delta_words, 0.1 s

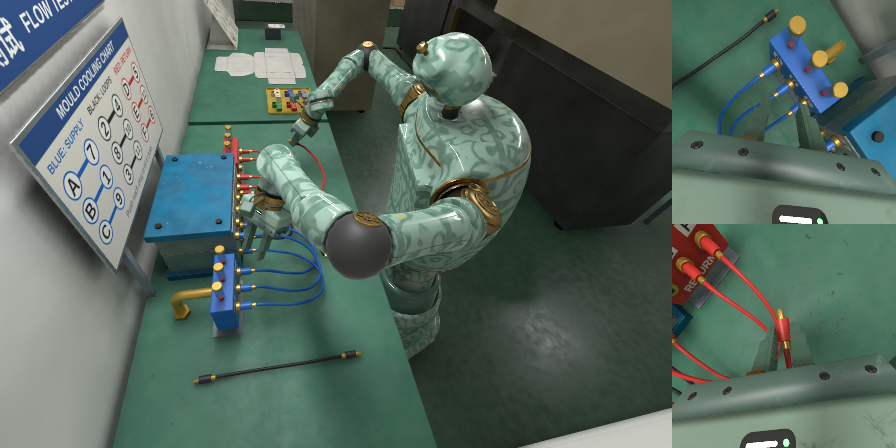R -98 651 998, -42 88 20, 42 -1 91, 17. L -140 581 433, -28 89 -37, -79 0 61, 34. Base. Camera 790, 6 74 67, 100 -9 0

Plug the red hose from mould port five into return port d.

R left 35 down 1 near 30 ccw 10 close 16 L down 1 B500500500
